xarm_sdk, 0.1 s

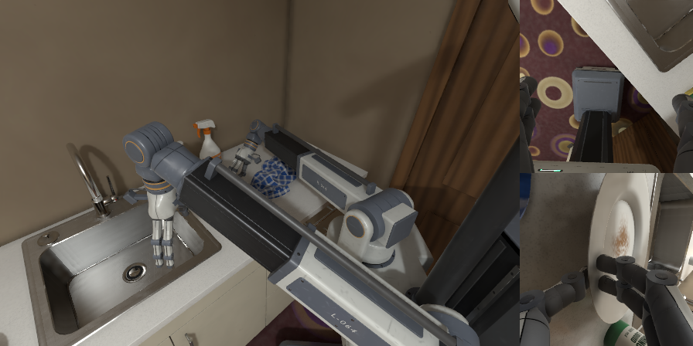R 504 -544 979, 42 60 -68, 39 56 73, 0, tips 0 -16 143, 12 -2 143, -12 -2 143. L 552 -57 1191, 0 0 -100, 0 -100 0, 126, tips 0 75 145, 12 -74 147, -12 -74 147. Camera 323 340 1675, 6 -80 -60, -100 -7 -1
right.set_servo_cartesian([504.4, -544.3, 978.7, 133.2, 0.1, 144.8])
right.set_gripper_position(0)
right.move_thumb(0.0, -16.1, 142.6)
right.move_index(11.5, -2.0, 142.8)
right.move_middle(-11.5, -2.0, 143.4)
left.set_servo_cartesian([552.1, -57.4, 1191.3, 180.0, -0.1, 0.0])
left.set_gripper_position(850)
left.move_thumb(0.0, 75.2, 145.4)
left.move_index(11.5, -74.1, 146.5)
left.move_middle(-11.5, -74.1, 146.5)

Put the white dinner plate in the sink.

right.set_servo_cartesian([511.0, -535.5, 1018.2, 131.1, 0.3, 144.8])
right.move_thumb(0.0, 9.1, 128.9)
right.move_index(11.5, -19.8, 132.9)
right.move_middle(-11.5, -19.8, 132.5)
left.set_servo_cartesian([551.9, -57.7, 1191.4, 179.9, -0.2, 0.0])
